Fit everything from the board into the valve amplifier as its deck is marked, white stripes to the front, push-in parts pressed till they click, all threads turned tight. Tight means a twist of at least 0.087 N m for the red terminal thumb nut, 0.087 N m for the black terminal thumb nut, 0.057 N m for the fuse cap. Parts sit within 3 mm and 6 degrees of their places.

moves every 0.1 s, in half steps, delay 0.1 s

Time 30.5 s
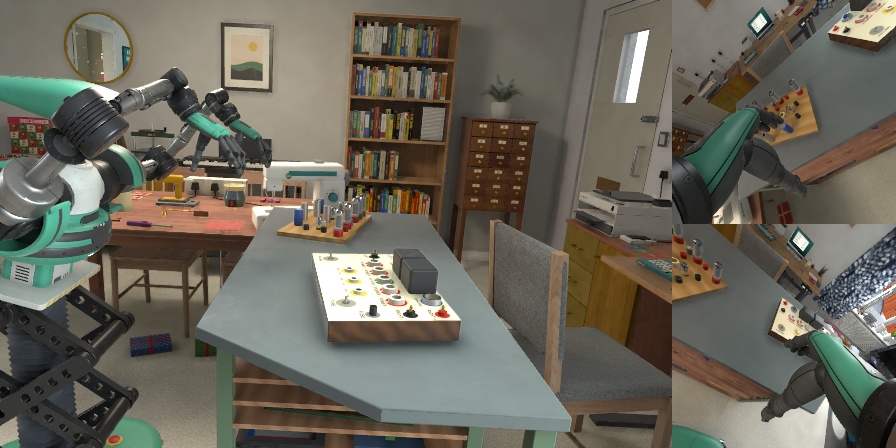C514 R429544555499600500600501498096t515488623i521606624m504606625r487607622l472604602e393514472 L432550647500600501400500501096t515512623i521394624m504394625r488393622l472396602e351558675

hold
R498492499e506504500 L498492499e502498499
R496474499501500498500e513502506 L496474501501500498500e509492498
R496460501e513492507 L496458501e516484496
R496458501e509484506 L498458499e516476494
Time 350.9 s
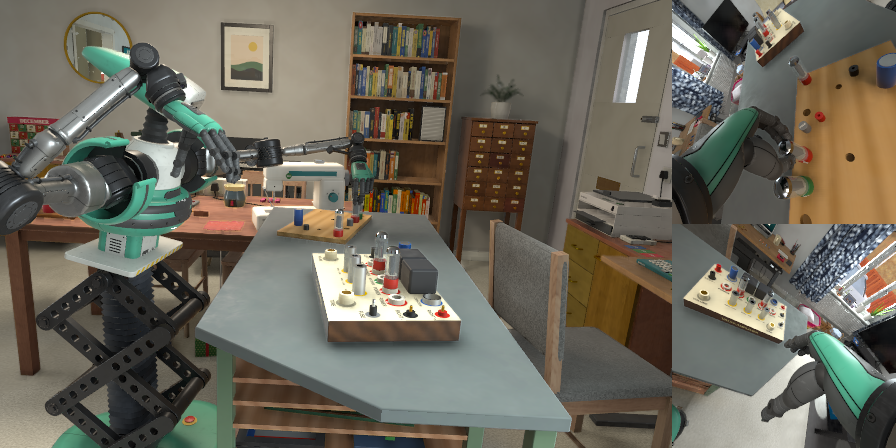C514 R439536485500600500599500485096t515488623i521606624m504606625r487607622l472604602e365544449 L521583683500600500480500598020t515471624i524435625m506435625r490460562l479461555e443546682

L499452482500492500500
L501444462500486500500r500499497l500499498
L503448434500478500500
L503458410500470502500
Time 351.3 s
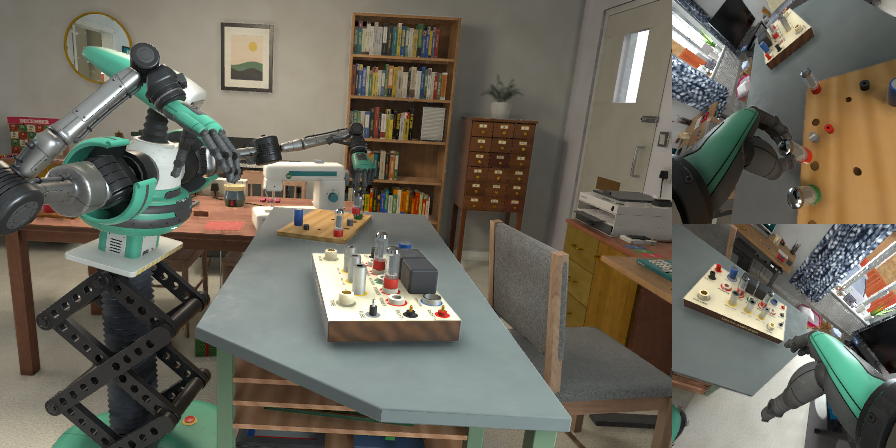C514 R439536485500600500599500485096t515488623i521606624m504606625r487607622l472604602e365544449 L522573678500600500473500596020t515471624i523435625m505435625r490460558l479460553e441544684

L502470398498466502500r500499499l500499499e472498526
L504476392498466500500e475496518
L505484388500466500500e485498509
L505486388500464500500i499512496r499499499l500499499e500496500
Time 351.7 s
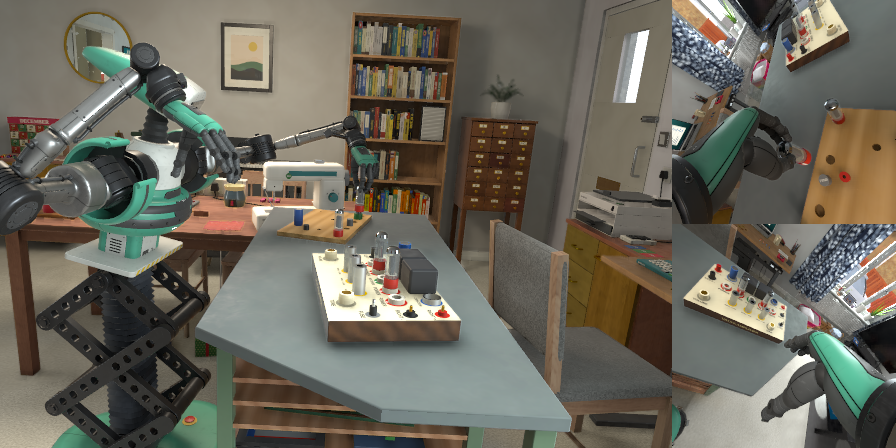C514 R439536485500600500599500485096t515488623i521606624m504606625r487607622l472604602e365544449 L523567655500600500450500587019t515471624i523438625m505435625r490459557l478459552e436543688

L505490388498464500500e506494494
L505490388498464500500e517490485
L505492388500464500500r500498499e526486476
L505490388500464500500e528482470
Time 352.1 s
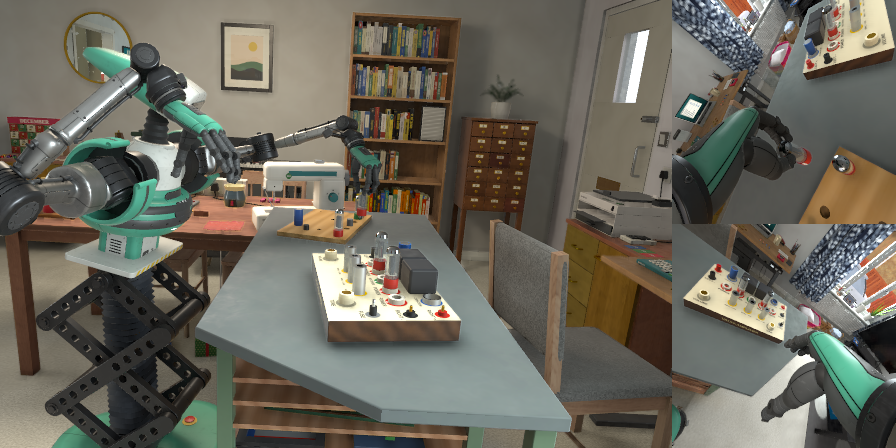C514 R439536485500600500599500485096t515488623i521606624m504606625r487607622l472604602e365544449 L524565631500600500429500571019t516470624i524438625m505434625r490458556l478458551e437542687

L503492388500464500500
L505492388500464500500
L507492388500464500500t501472489
L505490388498464500500
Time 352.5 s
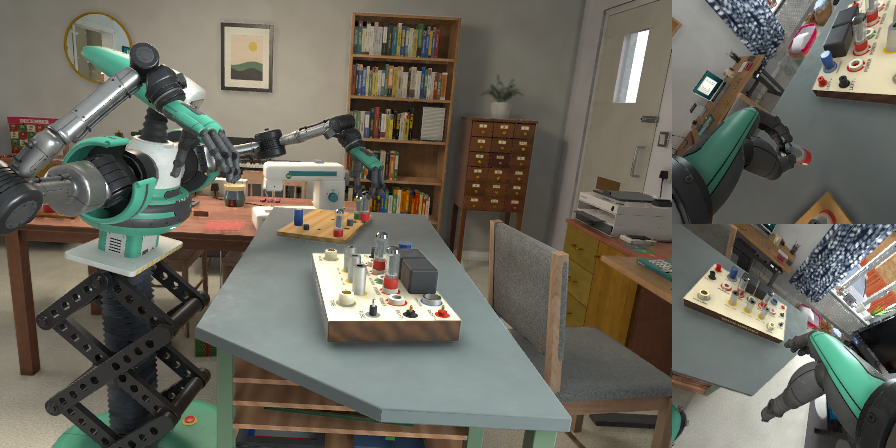C514 R439536485500600500599500485096t515488623i521606624m504606625r487607622l472604602e365544449 L525563607500600501413499550019t516470624i524438625m505434625r490457556l478458551e445538678

L504490390498464500500e544470421
L504490390500464500500e541464409
L505490388500464500500e538466397
L505492388500464498500
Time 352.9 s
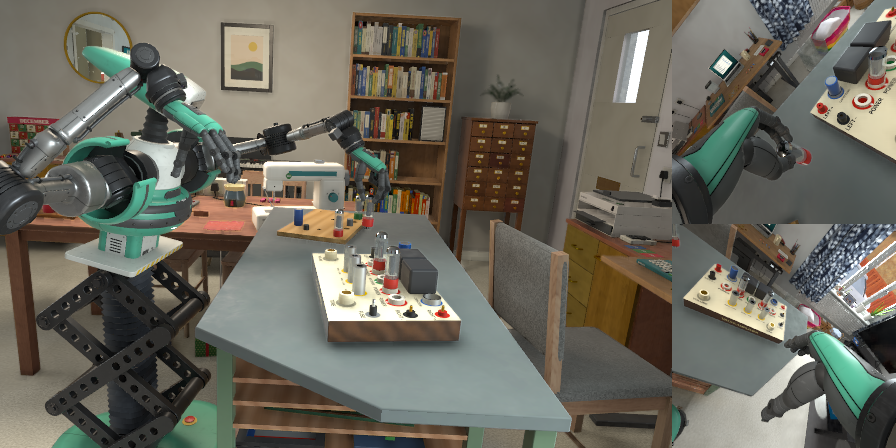C514 R439536485500600500599500485096t515488623i521606624m504606625r487607622l472604602e365544449 L527561583499600500403499525019t515470624i524438625m505434625r490457556l478458551e455532661

L505496388500464498500
L505496388500464500500
L504500390500464500500
L504506394500466500500
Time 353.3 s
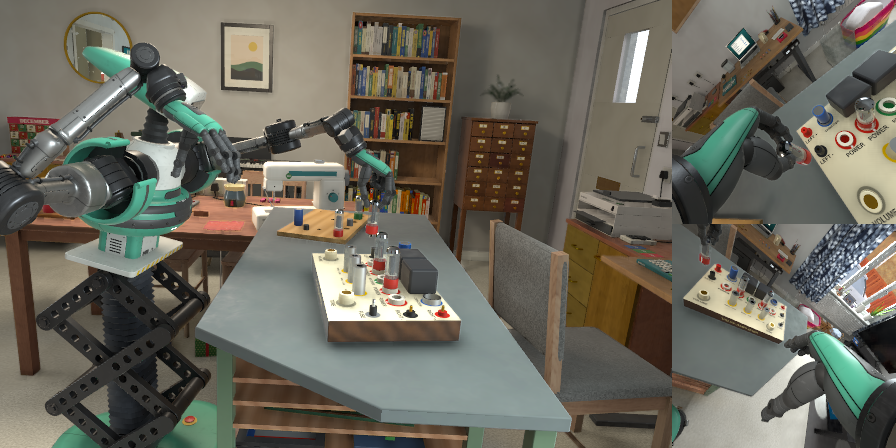C514 R439536485500600500599500485096t515488623i521606624m504606625r487607622l472604602e365544449 L528560559499600500400499499019t515470624i524438625m505434625r490457556l478458551e460528635

L501518410500472498500e481500378
L499526430500478498500
L501528460500488498500
L501528484500494500500
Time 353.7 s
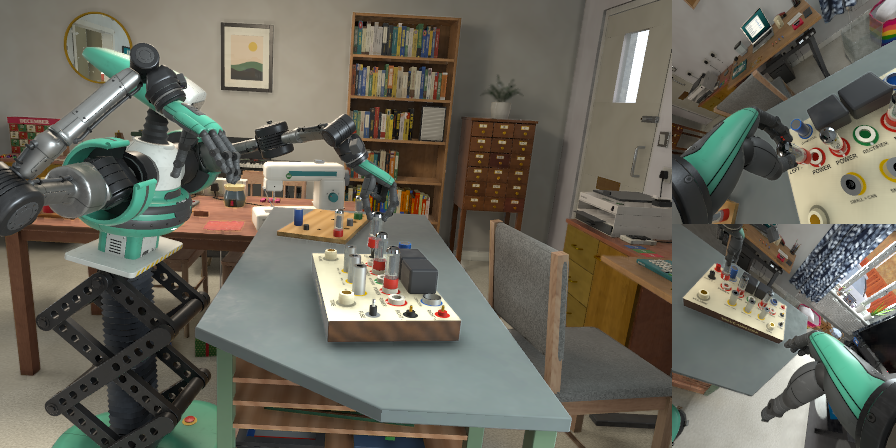C514 R439536484500600500599500485096t515488623i521606624m504606625r487607622l472604602e365544449 L528564542500600500402500480019t515470624i524438625m505434625r490457556l478458551e457528609

L502518498
hold
Lt501473490i497511496m501515493
hold
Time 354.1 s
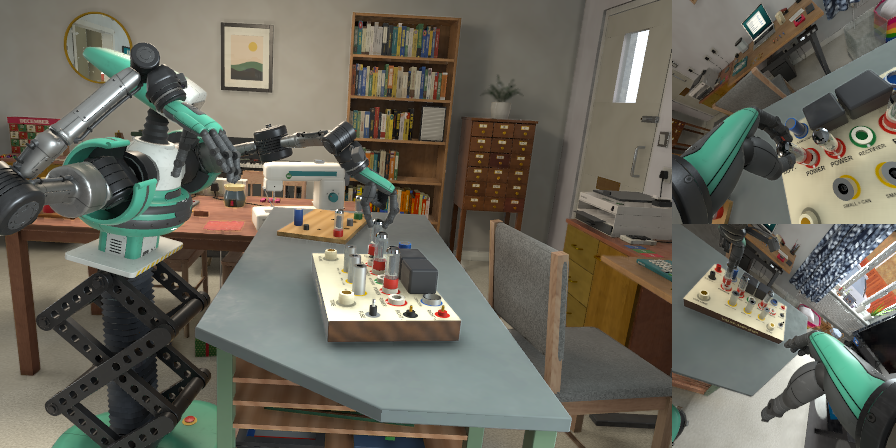C514 R439536485500600500599500485096t515488623i521606624m504606625r487607622l472604602e365544449 L529568541500600500402500478019t515470624i524438625m505434625r490457556l478458551e456530606

L498498500500502498500
L496502496500504496500
L496504494500504494500
L496508494502502494500
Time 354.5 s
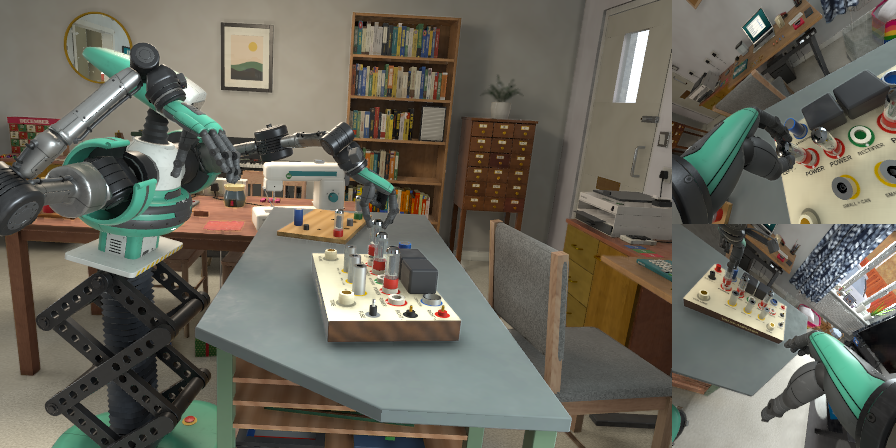C514 R439536485500600500599500485096t515488623i521606624m504606625r487607622l472604602e365544449 L528568540502600500402502480020t514471624i523438625m507434625r490457556l478458551e457530607

L498510498
L498510498
L500510500
L500512502t504472489
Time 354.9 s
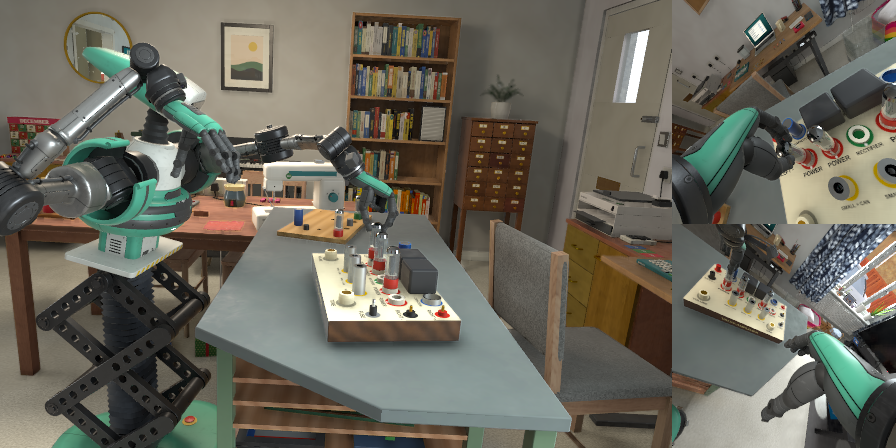C514 R439536485500600500599500485096t515488623i521606624m504606625r487607622l472604602e365544449 L528570539504600501402504480020t513471624i523438625m507434625r490457556l478458551e457531607

L500516502
L500518502e506516504
L500520500e504518506
L500524500e504514504
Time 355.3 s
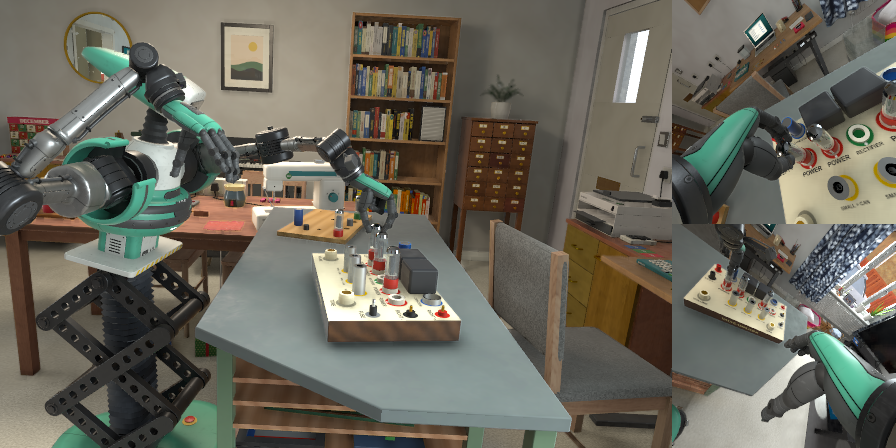C514 R439536485500600500599500485096t515488623i521606624m504606625r487607622l472604602e365544449 L528571540505600501402505480019t514470624i523438625m507434625r490457556l478458551e457532607

L500528500e504514504
L502530502t504471489i498512496m499515495
L504530502
L500532502
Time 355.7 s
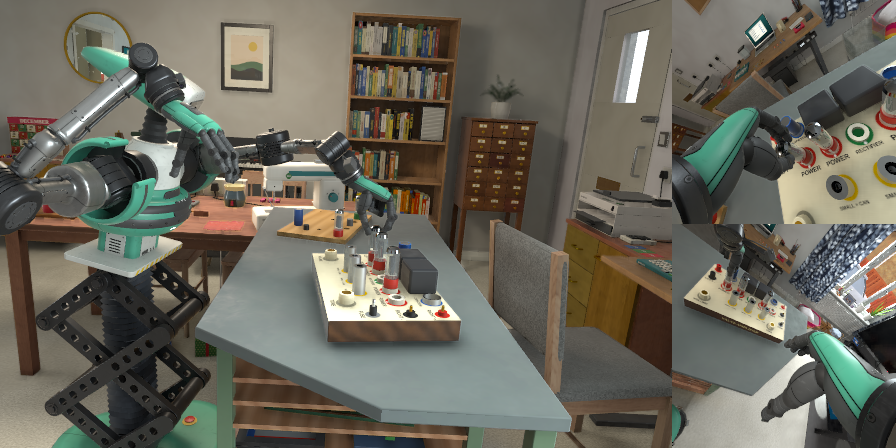C514 R439536485500600500599500485096t515488623i521606624m504606625r487607622l472604602e365544449 L528572540505600501402505480019t514470624i523438624m506433624r490457556l478458551e458534608

L504502500500500500500
L504502500500500502500
hold
hold
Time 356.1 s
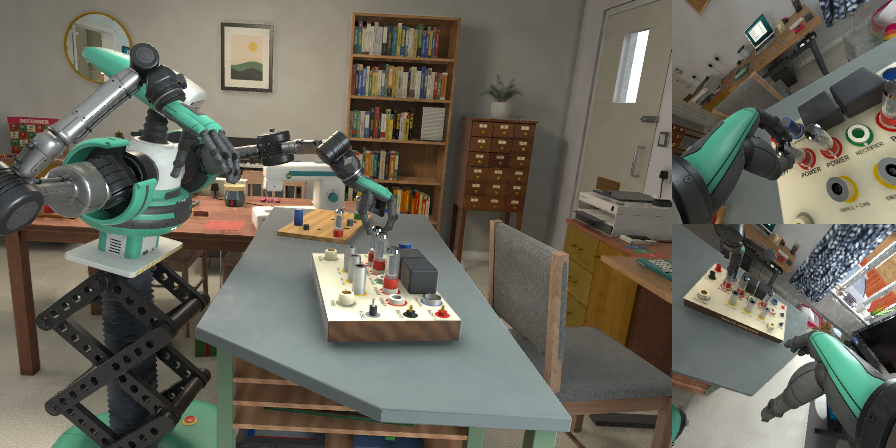C514 R439536485500600500599500485096t515488623i521606624m504606625r487607622l472604602e365544449 L528572539505600500402505480019t514470624i524438625m506433625r490457556l478458551e458534608

hold
hold
L500504500502494502500
L500504500500486502500
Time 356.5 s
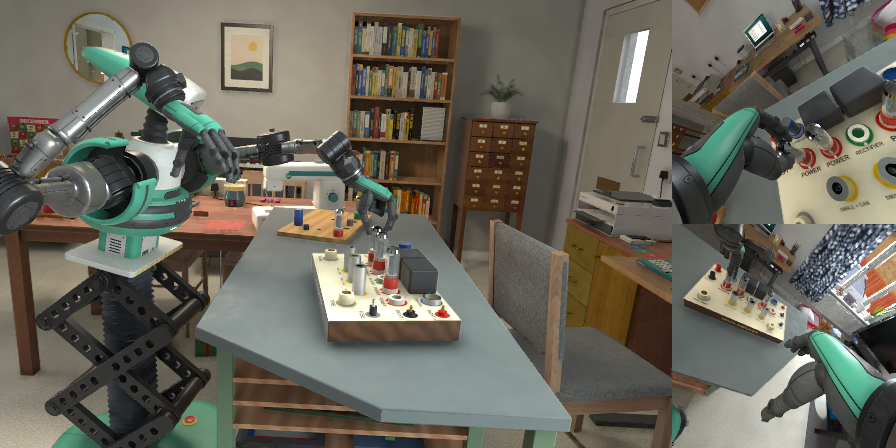C514 R439536485500600500599500485096t515488623i521606624m504606625r487607622l472604602e365544449 L528572540505600501402505480019t514470624i524438625m506433625r490457556l478458551e458534608

L500504500500484502500
L500504502500484502500
hold
L500504502t507472489
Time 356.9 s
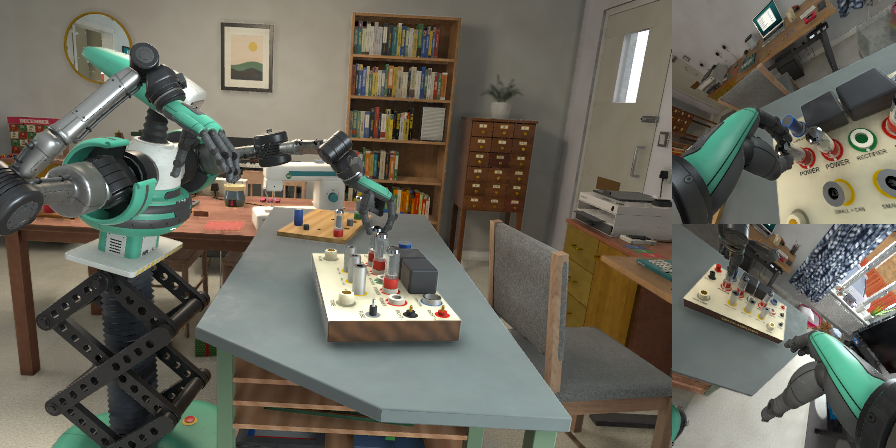C514 R439536485500600500599500485096t515488623i521606624m504606625r487607622l472604602e365544449 L528572539504600501405504470019t512470623i524438625m506433625r490457556l478458551e456534604

L500504502500498500500
hold
hold
L500506502500492502500
L500506502500486502500t508471489m499517493
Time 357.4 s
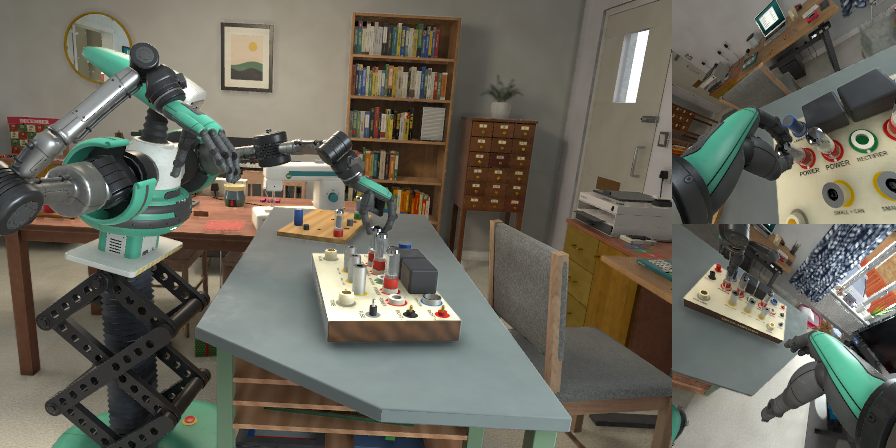C514 R439536485500600500599500485096t515488623i521606624m504606625r487607622l472604602e365544449 L528572539504600501405504469019t512470623i524438625m507433625r490457556l478458551e456534603

L502506500502484502500
L502506500502484502500
L500506500500488500500t510472489i498511496
hold
